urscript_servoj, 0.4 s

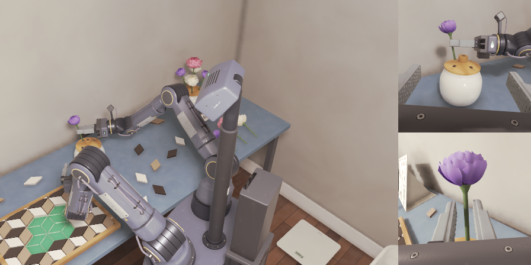R joints 6 55 -7 79 112 54 44, 721 -128 173, 75 66 -4, 64 -73 -25, 20. L joints -9 43 -21 116 118 74 15, 540 55 195, 61 -79 0, -79 -61 0, 110. Torso joints 508. Base. Camera -371 874 1322, 35 -70 -63, -87 -49 6
servoj([0.1088, 0.9684, -0.1137, 1.3861, 1.9598, 0.9475, 0.7755]) # right
rq_move(208) # right
servoj([-0.1643, 0.7457, -0.3621, 2.0235, 2.0640, 1.2987, 0.2685]) # left
rq_move(0) # left
set_torso([0.508])
set_base([0.000, 0.000, 0.0000])

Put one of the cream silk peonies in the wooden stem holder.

servoj([0.1735, 0.8652, -0.1291, 1.5400, 1.9234, 1.0257, 0.7377]) # right
set_base([0.000, 0.000, 0.0002])
